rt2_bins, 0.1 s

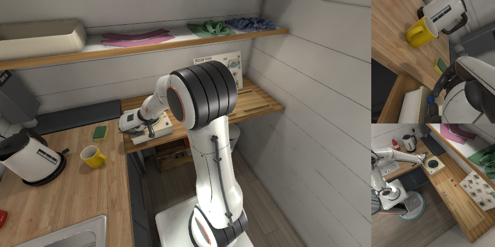R 627 183 73, 36 -3 -93, 29 96 8, 3, tips 21 49 154, 26 82 156, 9 64 89, -15 61 79, -31 59 72. Camera 15 125 725, 63 -27 -73, -40 -92 0

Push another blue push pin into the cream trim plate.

0 128 126 135 128 128 127 244 128 126 128 128 130 128 128 128 129 128 127 129 128 128 129
